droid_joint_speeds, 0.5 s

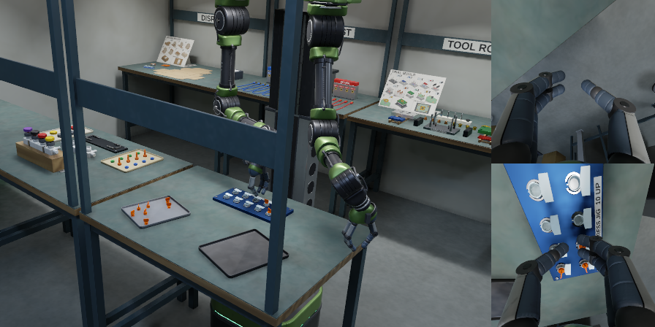R joints -69 -9 99 -33 -81 -103, 239 76 897, -11 2 -99, -99 9 11, 12, tips 0 -15 146, 12 14 147, -12 14 147. L joints 42 14 74 -40 -93 -83, 379 580 912, 0 0 -100, -75 66 0, 24, tips 0 21 145, 12 -20 147, -12 -20 146. Torso joints 800. Base. Camera 1707 1076 1727, -75 -55 -37, -60 80 4

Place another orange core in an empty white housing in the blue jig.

[0.79, -0.08, 0.09, -0.02, -0.25, 0.37, 0.90, 0.000, 0.000, 0.000, 0.000, 0.000, 0.000, 0.000, 0.000, 0.000, 0.00, 0.00, 0.00, 0.00, 0.00, 0.00, 0.81, 0.000, 0.000, 0.000, 0.000, 0.000, 0.000, 0.000, 0.000, 0.000, 0.000, 0.000, 0.000, 0.000]
